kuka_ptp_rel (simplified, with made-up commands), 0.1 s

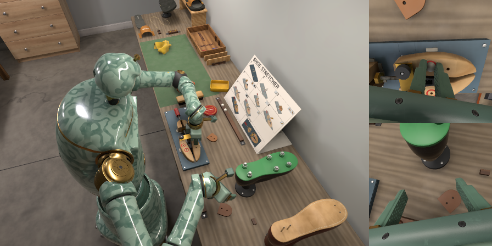R joints 68 75 -60 136 83 -74 -127, 474 -245 120, 50 29 -82, 50 -87 0, 84. L joints 80 21 -77 114 118 -128 -53, 413 45 59, -1 0 -100, -13 -99 0, 15. Torso joints 229. Base. Camera 292 -664 1015, 7 66 -75, 99 -15 -4

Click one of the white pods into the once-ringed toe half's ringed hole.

L: PTP_REL {A1 -0.21, A2 0.00, A3 0.02, A4 0.05, A5 -0.31, A6 0.03, A7 -0.16}
L: GRIP(29.5)
